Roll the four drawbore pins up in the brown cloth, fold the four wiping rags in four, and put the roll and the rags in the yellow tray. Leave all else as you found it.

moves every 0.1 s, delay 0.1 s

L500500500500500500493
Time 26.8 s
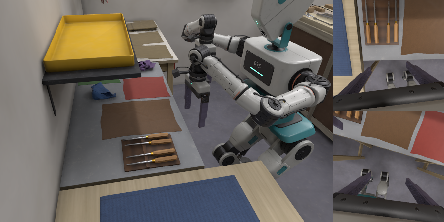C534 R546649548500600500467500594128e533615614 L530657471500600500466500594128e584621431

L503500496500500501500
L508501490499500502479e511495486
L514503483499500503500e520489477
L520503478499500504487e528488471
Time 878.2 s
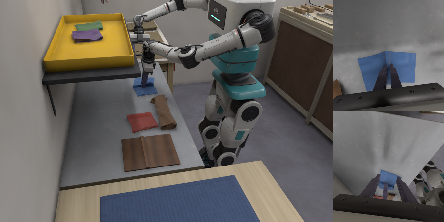C534 R460670635507582443597507521060e524592693 L467687592481597517479479596012e526612522

L500501500500500500494
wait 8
L500497500
L500494500
L500490499499500500500
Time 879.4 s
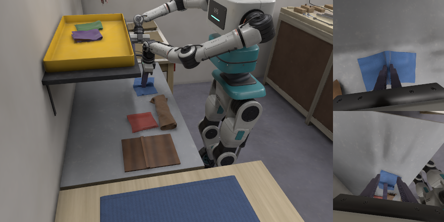C534 R460670635507582443597507521060e524592693 L467687592482597517479479596012e526612522

L501486499e495491497
L501484499
L501483499499500499500
L502481500498500499500
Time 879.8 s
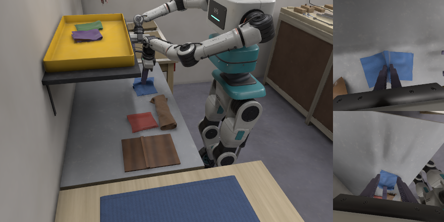C534 R460670635507582443597507521060e524592693 L467682591481597516479480596012e524609520

L502480500498500499500
L503479499497500499500
L504477499
L505477499497501500500
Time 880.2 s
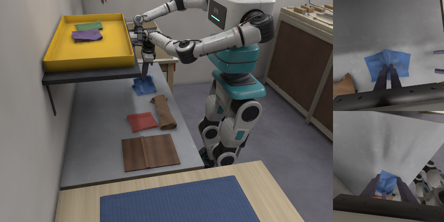C534 R460670635507582443597507521060e524592693 L468673591483598513479483596012e523605521

L505478498496502499500
L506478498497502499500
L507478497497503499500
L508479495496503499500e496486497
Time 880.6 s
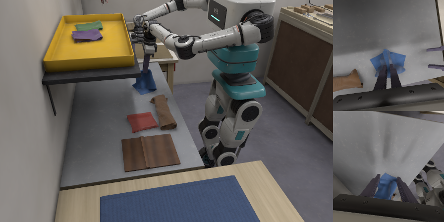C534 R460670635507582443597507521060e524592693 L470663590483598509481488597012e521601520

L508481495496504499500
L507484494496508500500
L507486494497512502500
L507488494497514503500
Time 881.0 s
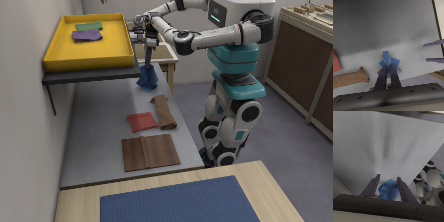C534 R460670635507582443597507521060e524592693 L474654588484599505489493599012e520596519

L507490493497515502500
L507491493497515502500
L506491492497515503500
L507491492496515503500
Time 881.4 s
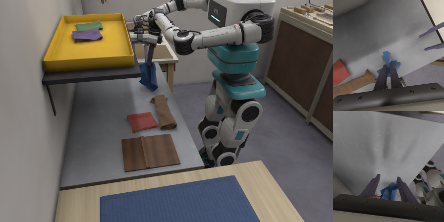C534 R460670635507582443597507521060e524592693 L476650586481598504508497600012e519594514

L507492491496515502500
L506492491497515502500
L505491491497514503500
L505490491497514503500
